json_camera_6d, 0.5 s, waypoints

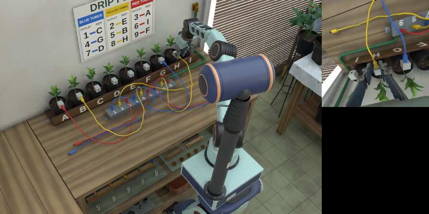R 111 -303 2108, -16 40 90, -83 45 -34, 26. Base. Camera 1486, 4 -68 -73
{"arm": {"position": [0.111, -0.303, 2.108], "rotation": [0.541, 0.800, -0.261, -0.827, 0.447, -0.341], "gripper": 0.026}, "base": [0.000, 0.000, 0.000]}

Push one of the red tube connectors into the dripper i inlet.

{"arm": {"position": [0.167, -0.308, 2.052], "rotation": [0.299, 0.892, -0.339, -0.951, 0.249, -0.184], "gripper": 0.026}, "base": [0.000, 0.000, 0.000]}
